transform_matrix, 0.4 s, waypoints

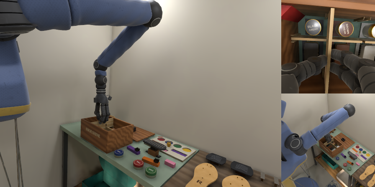R 586 -55 120, 0 -8 -100, -10 -99 8, 0, tips 0 -11 176, 15 11 177, -15 11 178. Base. Camera -38 -796 421, 81 57 -11, 58 -81 7
matrix: 0.995 -0.097 -0.002 0.586 -0.097 -0.992 -0.081 -0.055 0.006 0.081 -0.997 0.120; gripper: 0.000; thumb: 0.000 -0.011 0.176; index: 0.015 0.011 0.177; middle: -0.015 0.011 0.178
base: 0.000 0.000 0.000

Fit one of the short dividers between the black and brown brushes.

matrix: 0.995 -0.097 -0.001 0.585 -0.096 -0.992 -0.081 -0.056 0.007 0.081 -0.997 0.108; gripper: 0.001; thumb: 0.000 0.011 0.165; index: 0.015 -0.005 0.170; middle: -0.015 -0.006 0.170
base: 0.000 0.000 0.001
